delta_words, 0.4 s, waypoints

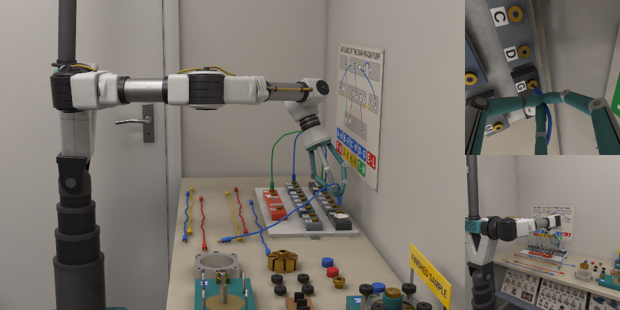R 306 487 1729, 35 87 -35, 68 -49 -55, 1, tips 0 -7 198, 6 1 199, -7 1 200. Base. Camera 583, 0 21 98, 100 0 0

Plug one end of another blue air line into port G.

R down 10 near 2 tipaway 0 close 1t500503499i489496496m510497496 B500500500
